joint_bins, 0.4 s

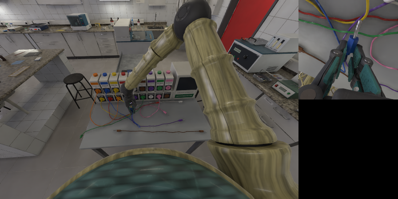R joints 119 -3 37 103 -53 -39 52, 629 105 102, -7 -2 -100, 32 -95 0, 14. Torso joints 730. Camera 129 -6 777, 67 -5 -74, -7 -100 0

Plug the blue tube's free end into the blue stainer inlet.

121 110 128 109 149 128 172 1 128
